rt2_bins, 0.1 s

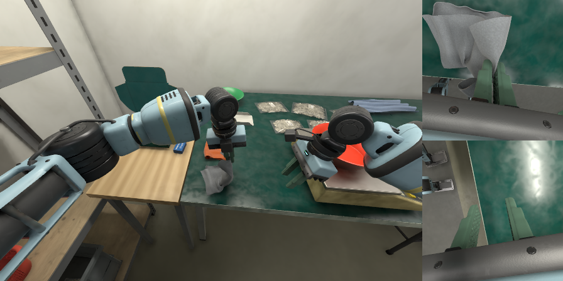R 498 -202 125, -2 29 -96, 100 4 -1, 35. L 563 -27 123, 2 -19 -98, 1 -98 19, 4. Base. Head 5 42. Camera 214 7 517, 74 6 -67, 9 -100 0

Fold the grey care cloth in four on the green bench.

0 128 128 128 128 128 128 173 128 121 122 131 128 128 246 128 128 128 128 128
